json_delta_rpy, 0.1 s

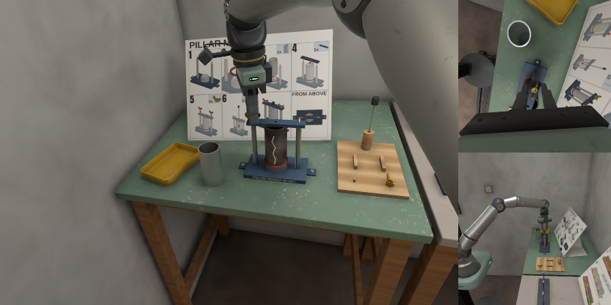R 571 364 154, 0 0 -100, 92 39 0, 27. Camera 8 213 460, 77 30 -57, 29 -95 -11

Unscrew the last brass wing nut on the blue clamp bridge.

{"arm": {"grip": 0.04}}
